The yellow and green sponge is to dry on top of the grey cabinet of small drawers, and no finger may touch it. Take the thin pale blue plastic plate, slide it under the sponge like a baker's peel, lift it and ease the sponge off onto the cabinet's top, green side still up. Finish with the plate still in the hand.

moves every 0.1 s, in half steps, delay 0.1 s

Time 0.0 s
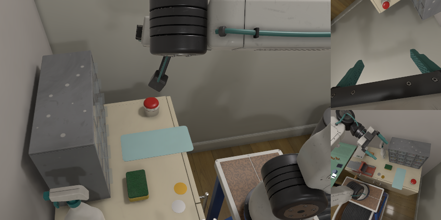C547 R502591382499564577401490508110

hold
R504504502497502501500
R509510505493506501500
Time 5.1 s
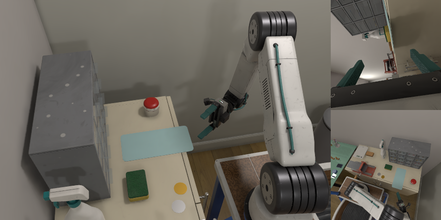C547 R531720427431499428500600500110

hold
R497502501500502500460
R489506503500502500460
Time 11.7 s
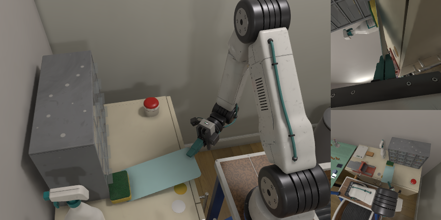C547 R517715391437515424518598505001

R480500474500510500500
R482498479500508500500
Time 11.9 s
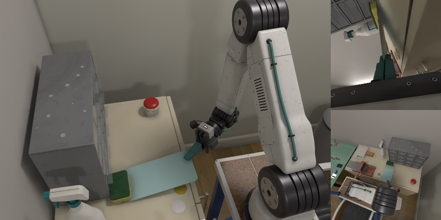C547 R515715388434515426518598504001

R487498486499506502500
R493498492
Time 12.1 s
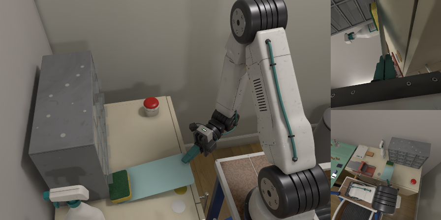C547 R513715385432515428518598503001

R502500496
R512500502
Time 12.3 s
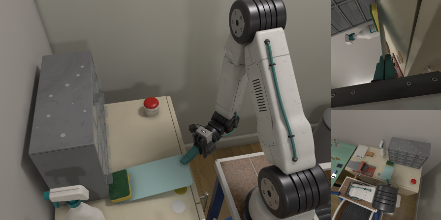C547 R512715384431514429517598503001

R524500506501500503500
R533500510501498503500
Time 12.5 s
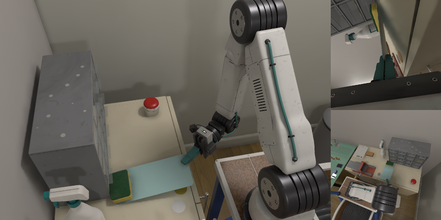C547 R513715384431514429517598503001

R536498512498498504500
R534492513498498508500
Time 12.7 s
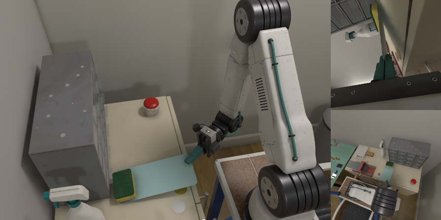C547 R517715386431514429516599503001

R526480516497498514500
R517472515496498521500
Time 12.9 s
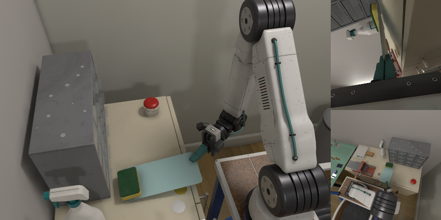C547 R520714387431511428514599503001

R509474514495500518500
R504480509497500514500
